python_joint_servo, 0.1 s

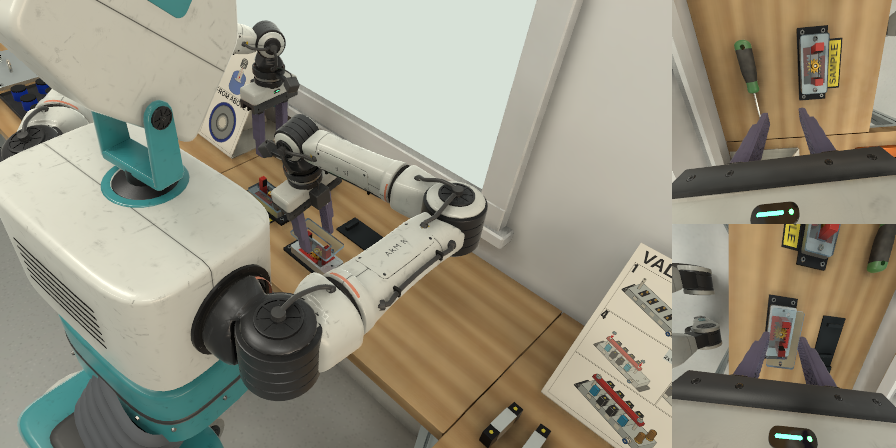R joints 91 9 -92 101 -101 89 8, 422 24 76, 20 -2 -98, 97 -10 20, 51. L joints 104 39 -111 71 -76 82 116, 567 294 94, 0 0 -100, -100 4 0, 52. Torso joints 311. Base. Camera -213 -504 844, 60 45 -66, 64 -77 6
right.servo_j([1.590, 0.161, -1.609, 1.762, -1.761, 1.561, 0.138])
right.gripper.move(0.051)
left.servo_j([1.812, 0.682, -1.939, 1.237, -1.319, 1.430, 2.033])
left.gripper.move(0.052)
torso.move(0.311)
base.move(0.000, 0.000, 0.000)

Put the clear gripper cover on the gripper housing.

right.servo_j([1.586, 0.161, -1.610, 1.755, -1.760, 1.558, 0.133])
right.gripper.move(0.041)
left.servo_j([1.812, 0.682, -1.939, 1.238, -1.320, 1.430, 2.033])
